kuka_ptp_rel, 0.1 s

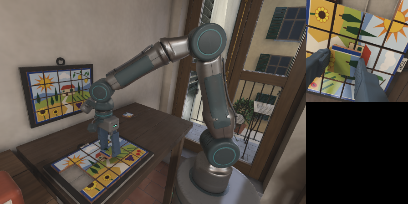R joints -30 14 112 0 55 124, 431 229 916, -2 -1 -100, 100 -7 -2, 55. Torso joints 46. Base. Camera 27 610 1332, 44 -83 -35, -86 -50 10

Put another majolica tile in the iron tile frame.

PTP_REL {A1 -2.37, A2 1.44, A3 -2.13, A4 0.05, A5 0.64, A6 2.08}
GRIP(48.7)
